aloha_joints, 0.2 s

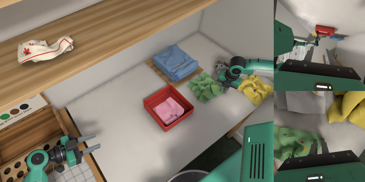R joints 114 83 -121 121 89 -82 -76, 439 -437 14, 0 1 -100, -92 -40 -1, 14. L joints 77 81 -72 106 156 -72 -77, 485 316 208, -4 -94 -34, 100 -4 -1, 40. Torso joints 474. Base. Camera 134 279 938, 52 -26 -81, -53 -84 -7
[1.341, 1.422, -1.253, 1.849, 2.726, -1.256, -1.338, 0.37, 1.983, 1.455, -2.112, 2.115, 1.546, -1.423, -1.334, 0.13, 0.474, 0.000, 0.000, 0.000]

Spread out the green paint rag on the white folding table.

[1.341, 1.422, -1.253, 1.849, 2.726, -1.256, -1.337, 0.37, 1.980, 1.449, -2.112, 2.114, 1.546, -1.421, -1.326, 0.07, 0.473, 0.000, 0.000, 0.000]
